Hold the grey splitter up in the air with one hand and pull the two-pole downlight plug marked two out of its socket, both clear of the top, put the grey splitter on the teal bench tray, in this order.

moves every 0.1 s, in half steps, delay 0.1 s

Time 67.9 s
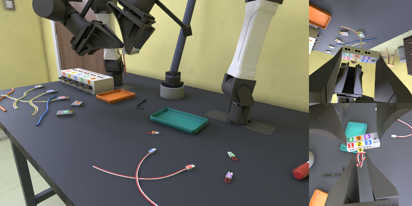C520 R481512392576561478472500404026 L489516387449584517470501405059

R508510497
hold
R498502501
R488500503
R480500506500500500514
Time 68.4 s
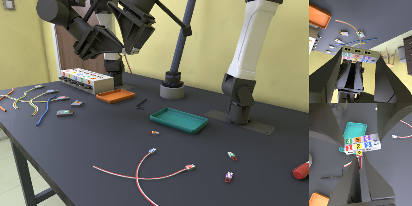C520 R483515391576561478471500404012 L489516387449584517470501405059

R483500506
hold
hold
R502500499
R510498496
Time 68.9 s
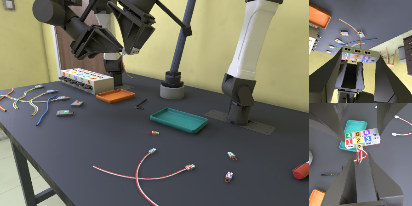C520 R480515392576561478471500404026 L489516387449584517470501405059

R517496494
R517496494
hold
hold
hold
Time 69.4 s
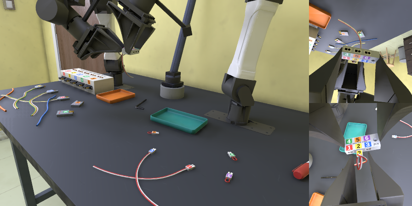C520 R483514391576561478472501404026 L489516387449584517470501405059

hold
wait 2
R504500500499500498496
R508500497501502497474
R508500497
hold
